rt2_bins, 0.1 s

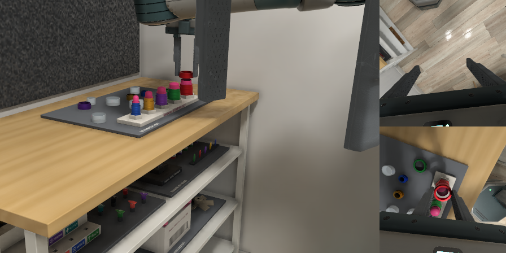R 134 -737 99, 0 0 -100, -57 82 0, 47. L 716 115 266, 0 0 -100, 0 100 0, 128. Base. Camera 951 310 341, -60 -74 -30, -79 62 3

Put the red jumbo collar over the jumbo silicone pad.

0 128 128 127 128 127 128 182 128 128 128 128 128 128 0 128 128 128
